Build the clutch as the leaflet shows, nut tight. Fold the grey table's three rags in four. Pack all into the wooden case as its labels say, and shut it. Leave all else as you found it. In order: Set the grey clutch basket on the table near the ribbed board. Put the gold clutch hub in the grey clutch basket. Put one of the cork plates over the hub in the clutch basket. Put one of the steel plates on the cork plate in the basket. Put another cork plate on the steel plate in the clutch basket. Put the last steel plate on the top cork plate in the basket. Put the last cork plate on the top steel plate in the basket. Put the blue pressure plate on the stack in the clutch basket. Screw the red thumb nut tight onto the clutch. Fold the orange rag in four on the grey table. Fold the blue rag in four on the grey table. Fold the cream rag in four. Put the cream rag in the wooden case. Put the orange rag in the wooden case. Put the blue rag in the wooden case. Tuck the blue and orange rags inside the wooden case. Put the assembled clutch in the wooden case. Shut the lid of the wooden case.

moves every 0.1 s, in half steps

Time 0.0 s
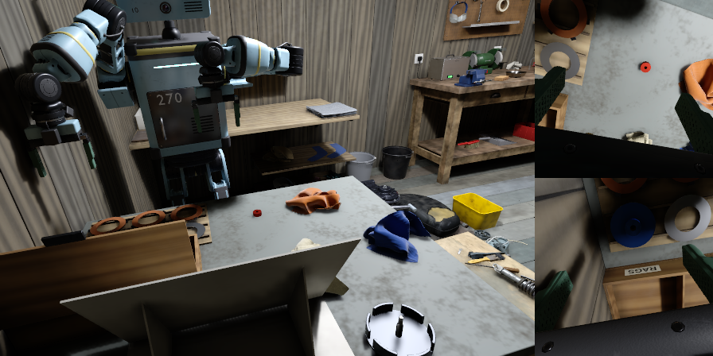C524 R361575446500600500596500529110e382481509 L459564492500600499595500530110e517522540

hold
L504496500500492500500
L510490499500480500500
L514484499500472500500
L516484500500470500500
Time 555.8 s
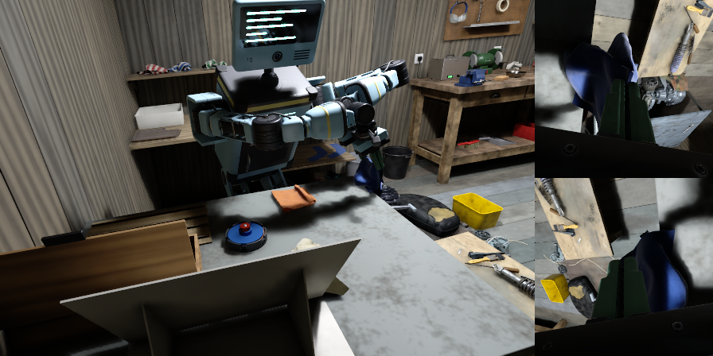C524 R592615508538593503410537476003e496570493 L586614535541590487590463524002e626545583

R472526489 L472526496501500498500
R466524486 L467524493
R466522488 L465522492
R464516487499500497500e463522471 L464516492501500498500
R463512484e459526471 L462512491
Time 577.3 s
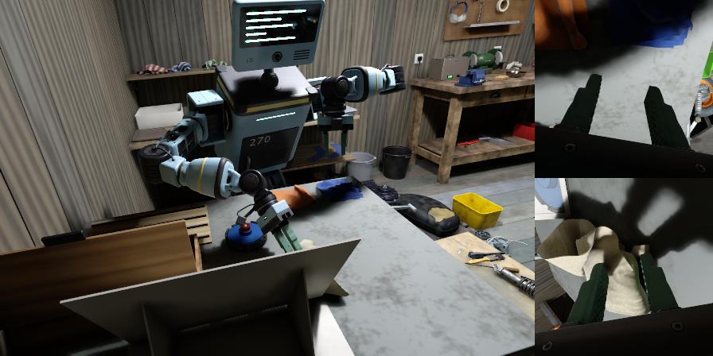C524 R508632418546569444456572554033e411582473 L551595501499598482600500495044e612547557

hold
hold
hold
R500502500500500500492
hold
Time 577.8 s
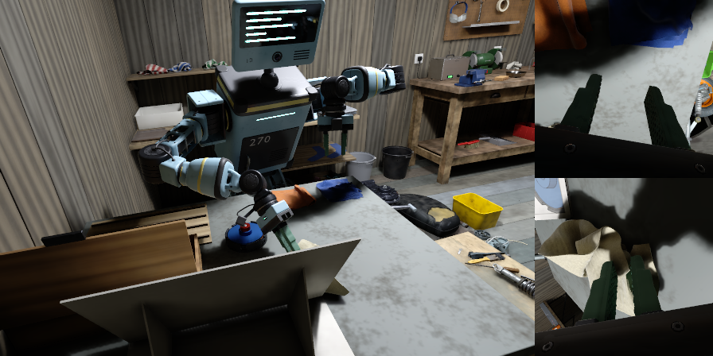C524 R508632418546569444456572554015e411582473 L551595501499598482600500495044e612547557

R500502500500500500494
R501500498
R501502498500500500495
hold
hold
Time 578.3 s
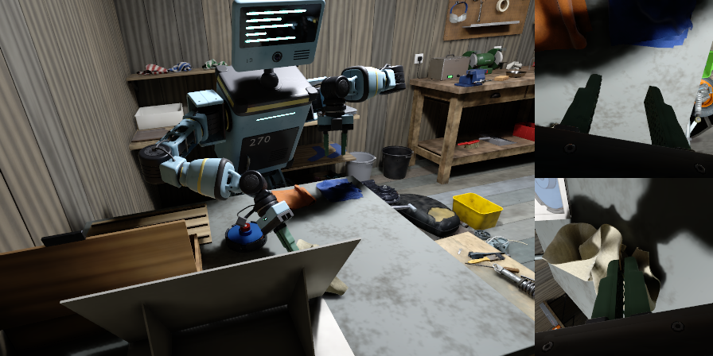C524 R508632418546569444456572554004e411583473 L551595501499598482600500495044e612547557

hold
hold
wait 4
R504496497500500500510
R505494496500500500517
R505492496
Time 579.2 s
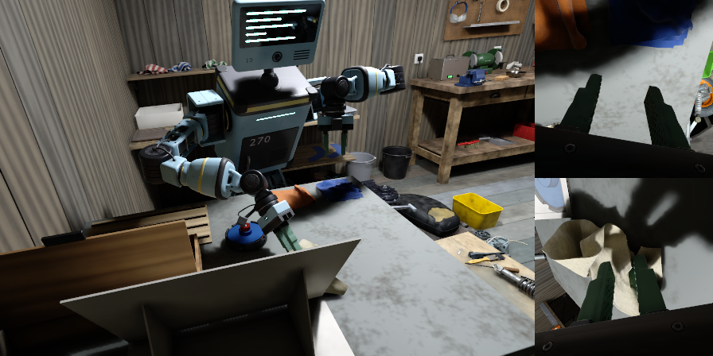C524 R509632418546569445456572554021e412582472 L551595501499598482600500495044e612547557

R503494495
hold
R501498498
hold
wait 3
R496498500
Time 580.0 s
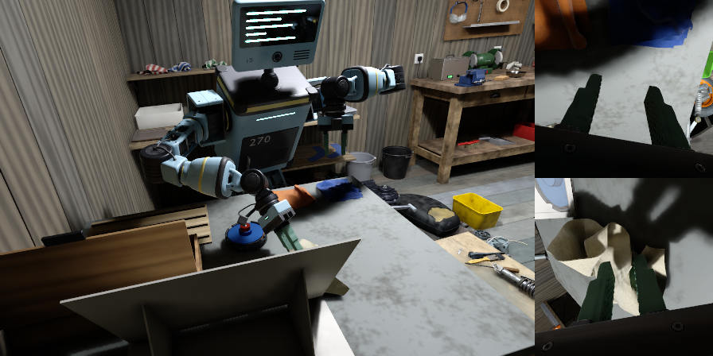C524 R509631417546569444456572554021e412582472 L551595501499598482600500495044e612547557

R491494500
R493494501
R497498501500500500491
R498504504
R497508505500500500482
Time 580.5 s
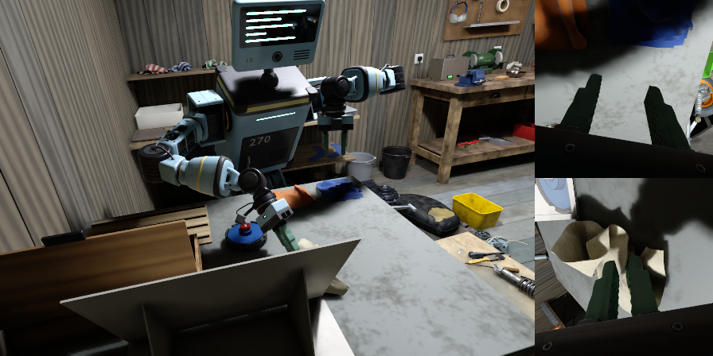C524 R508630417546569444456572554012e411582473 L551595501499598482600500495044e612547557

R497508505
R495506504
R496504503
R499502502
hold
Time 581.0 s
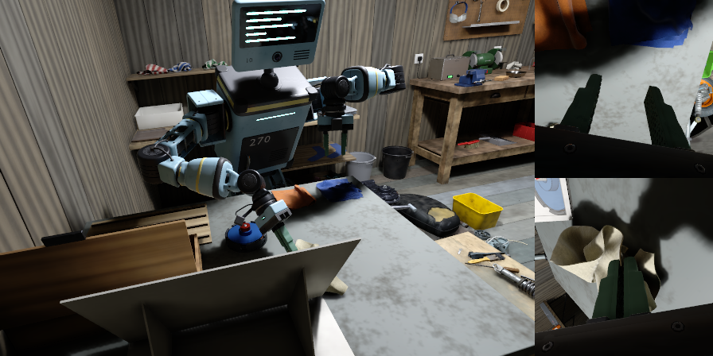C524 R507631418546569444456572554003e410583473 L551595501499598482600500495044e612547557

hold
hold
hold
hold
hold
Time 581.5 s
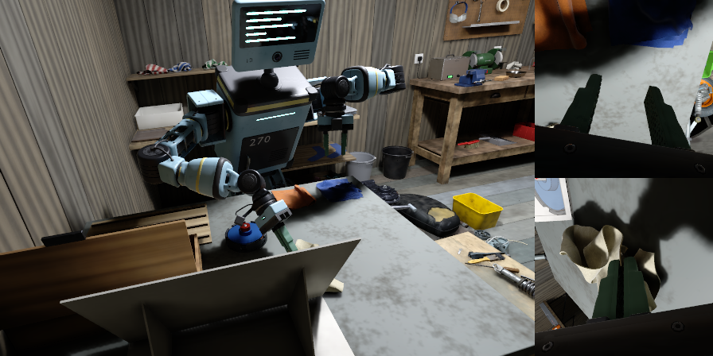C524 R507631418546569444456572554003e410583473 L551595501499598482600500495044e612547557

hold
hold
hold
hold
R501476507
R501450514e494472499
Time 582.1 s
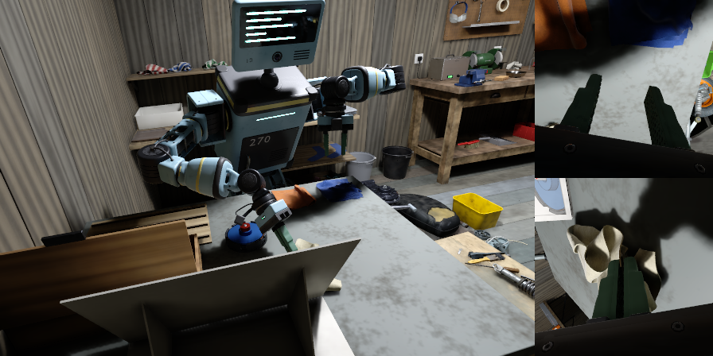C524 R507630419546569444456572554003e410582473 L551595501499598483600500495044e612547557

R500436516
R501438519 L500500500
R503442520502502501500
R505440521502504501500
R505440523502504501500e506468497
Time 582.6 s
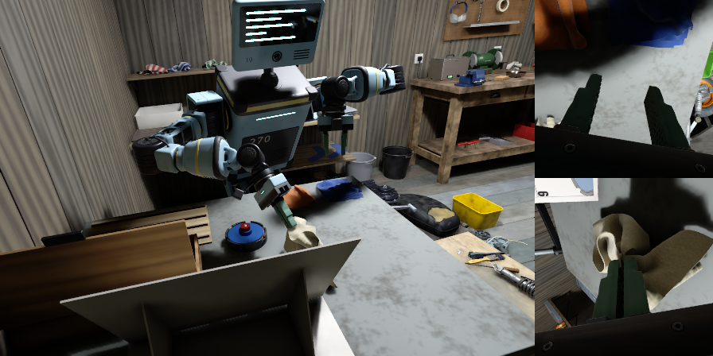C524 R508615423545570444456572554003e409575473 L551595501499598483600500495044e612547557

R504440525502504501500
R505438523502504501500
R505442523504504502500
R504440523
R504440523502504501500
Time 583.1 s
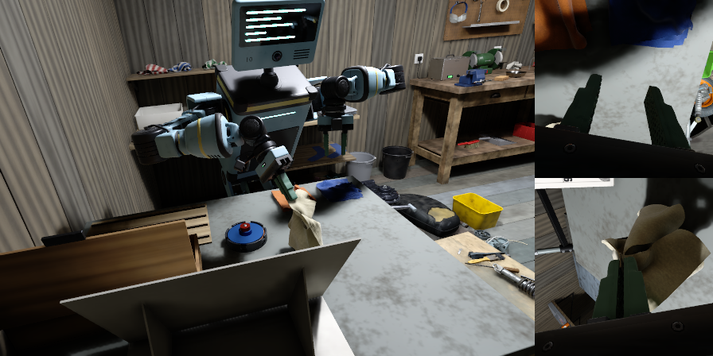C524 R509599430542571444458570557003e411567472 L551595501499598483600500495044e612547557

R505440523e510464499
R505440523501504503500
R503438520501504503500
R500434516502504501500
R500436513502504501500
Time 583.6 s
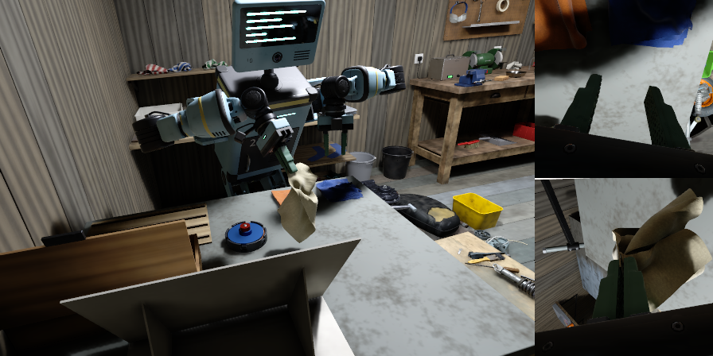C524 R510580436539572443459569559003e414558472 L551595501499598482600500495044e612547557

R500436513502504501500
R500436516502504501500
R500436516502504501500e516462504
R501434514502504501500e512458507
R500434513502504501500
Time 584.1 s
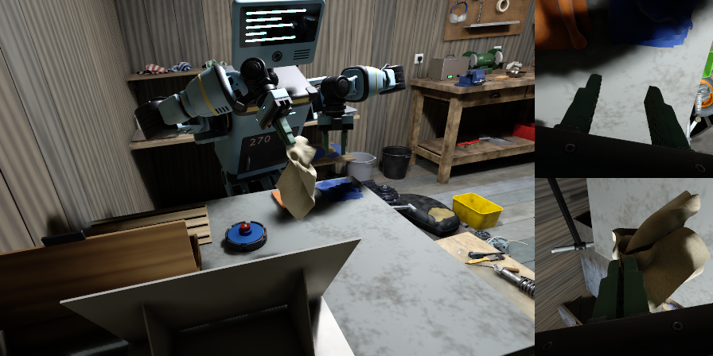C524 R510563440537574443460568562003e418549473 L551595501499598482600500495044e612547557

R500438513502504501500
R500440513502504501500
R501462510
hold
hold
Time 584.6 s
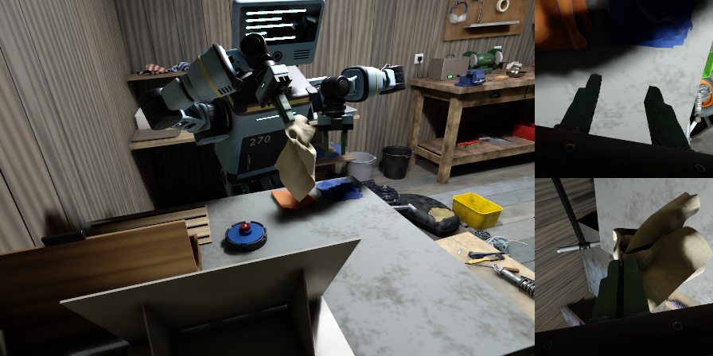C524 R510551443535575443461567564003e422542474 L551595501499598482600500495044e612547557

hold
R500500500
hold
hold
hold
